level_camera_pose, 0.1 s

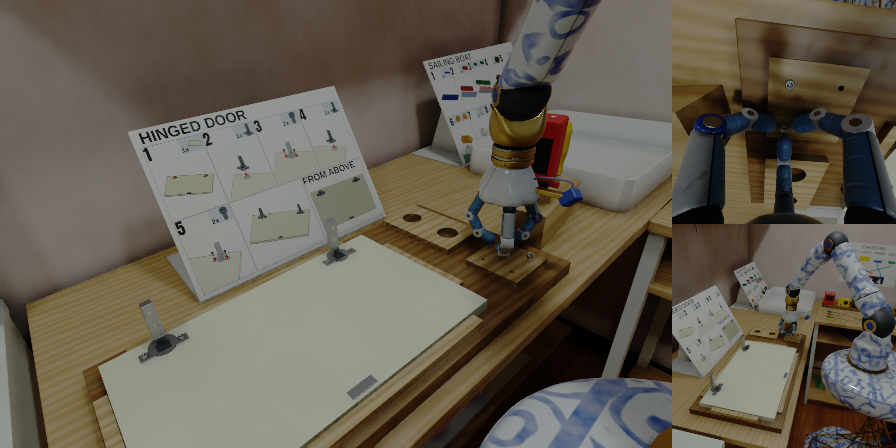R 247 380 578, 0 100 1, -97 0 -26, 21, tips 0 -19 132, 16 9 132, -16 9 133. Base. Camera 416, -4 48 88, 100 9 0
R562595395500600501403500474021t500500500i500500500m500500500 B500500500

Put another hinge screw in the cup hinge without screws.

R562596395500600501403500474021m500499499
